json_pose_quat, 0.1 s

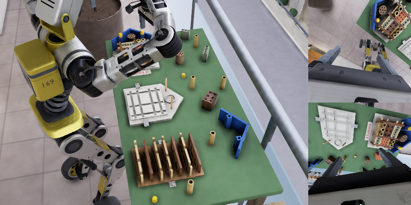R 399 -66 273, 0 0 -100, 0 100 0, 110. L 282 289 297, 0 0 -100, 0 -100 0, 110. Base. Camera -217 -1046 1112, 36 57 -74, 83 -55 -2
{"right": {"position": [0.399, -0.066, 0.273], "rotation": [0.000, 0.000, 1.000, 0.000], "gripper": 0.110}, "left": {"position": [0.282, 0.289, 0.297], "rotation": [0.000, -1.000, 0.000, 0.001], "gripper": 0.110}, "base": [0.000, 0.000, 0.000]}

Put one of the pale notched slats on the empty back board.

{"right": {"position": [0.398, -0.066, 0.273]}, "left": {"position": [0.281, 0.289, 0.298], "rotation": [0.000, -1.000, 0.000, 0.000]}, "base": [0.000, 0.000, -0.117]}
